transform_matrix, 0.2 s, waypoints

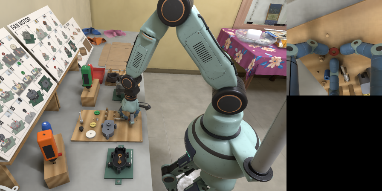R 343 -145 1, 0 0 -100, 76 65 0, 23, tips 0 -20 133, 17 10 133, -17 10 132. Base. Camera 357 527 671, -9 -80 -60, -100 5 8
matrix: -0.651 0.759 -0.005 0.343 0.759 0.651 0.002 -0.145 0.005 -0.002 -1.000 0.001; gripper: 0.023; thumb: 0.000 -0.020 0.133; index: 0.017 0.010 0.133; middle: -0.017 0.010 0.132
base: 0.000 0.000 0.000

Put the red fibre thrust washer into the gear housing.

matrix: -0.659 0.752 -0.001 0.343 0.752 0.659 -0.001 -0.144 0.000 -0.001 -1.000 0.001; gripper: 0.012; thumb: 0.000 -0.013 0.133; index: 0.012 0.006 0.133; middle: -0.011 0.007 0.132
base: 0.001 0.000 0.000
